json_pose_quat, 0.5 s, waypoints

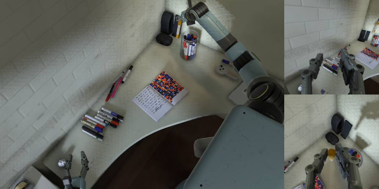R 595 -675 327, 59 -35 -72, -59 -81 -9, 18. L 532 206 314, 68 -73 -11, -73 -68 0, 40. Camera 67 295 1314, 36 -40 -85, -81 -59 -6
{"right": {"position": [0.595, -0.675, 0.327], "rotation": [0.074, 0.878, -0.303, 0.364], "gripper": 0.018}, "left": {"position": [0.532, 0.206, 0.314], "rotation": [0.267, 0.681, -0.298, 0.613], "gripper": 0.040}}

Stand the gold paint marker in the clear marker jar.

{"right": {"position": [0.578, -0.721, 0.334], "rotation": [0.129, 0.868, -0.316, 0.360], "gripper": 0.000}}
